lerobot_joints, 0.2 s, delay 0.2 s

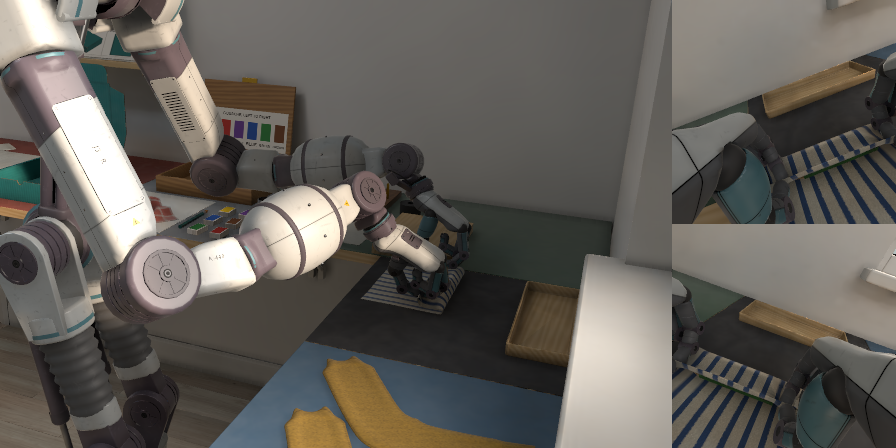R joints 34 13 -57 95 -2 -76 78, 619 116 18, 6 24 -97, 97 -25 0, 0, tips 24 47 133, 28 65 135, 9 56 79. L joints 17 25 -6 94 39 -64 1, 655 280 18, -4 -23 -97, -99 16 0, 0, tips 24 -47 133, 28 -65 135, 9 -56 79. Torso joints 568. Base. Camera 648 -1210 622, -14 93 -33, 99 16 3
{"right_j1.pos": 34.2, "right_j2.pos": 13.2, "right_j3.pos": -57.0, "right_j4.pos": 95.2, "right_j5.pos": -1.6, "right_j6.pos": -76.0, "right_j7.pos": 78.3, "right_grip.pos": 0, "right_thumb_x.pos": 24.2, "right_thumb_y.pos": 47.1, "right_thumb_z.pos": 132.8, "right_index_x.pos": 27.9, "right_index_y.pos": 64.5, "right_index_z.pos": 134.9, "right_middle_x.pos": 8.8, "right_middle_y.pos": 56.1, "right_middle_z.pos": 78.5, "left_j1.pos": 16.8, "left_j2.pos": 24.9, "left_j3.pos": -6.0, "left_j4.pos": 93.9, "left_j5.pos": 39.2, "left_j6.pos": -64.1, "left_j7.pos": 0.6, "left_grip.pos": 0, "left_thumb_x.pos": 24.0, "left_thumb_y.pos": -46.5, "left_thumb_z.pos": 133.1, "left_index_x.pos": 28.1, "left_index_y.pos": -64.8, "left_index_z.pos": 135.1, "left_middle_x.pos": 8.5, "left_middle_y.pos": -55.7, "left_middle_z.pos": 78.7, "t1.pos": 568.4, "forward.pos": 0.0, "left.pos": 0.0, "turn_left.pos": 0.0}

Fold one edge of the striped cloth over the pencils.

{"right_j1.pos": 33.6, "right_j2.pos": 13.1, "right_j3.pos": -57.1, "right_j4.pos": 94.0, "right_j5.pos": -2.0, "right_j6.pos": -74.5, "right_j7.pos": 78.5, "right_grip.pos": 0, "right_thumb_x.pos": 26.0, "right_thumb_y.pos": 61.1, "right_thumb_z.pos": 125.8, "right_index_x.pos": 30.8, "right_index_y.pos": 51.2, "right_index_z.pos": 126.9, "right_middle_x.pos": 8.8, "right_middle_y.pos": 55.3, "right_middle_z.pos": 79.2, "left_j1.pos": 16.6, "left_j2.pos": 24.5, "left_j3.pos": -6.2, "left_j4.pos": 92.6, "left_j5.pos": 39.2, "left_j6.pos": -62.8, "left_j7.pos": 0.0, "left_grip.pos": 0, "left_thumb_x.pos": 26.0, "left_thumb_y.pos": -62.2, "left_thumb_z.pos": 124.7, "left_index_x.pos": 30.8, "left_index_y.pos": -50.2, "left_index_z.pos": 126.6, "left_middle_x.pos": 8.5, "left_middle_y.pos": -54.9, "left_middle_z.pos": 79.4, "t1.pos": 568.4, "forward.pos": 0.0, "left.pos": -0.1, "turn_left.pos": 0.0}
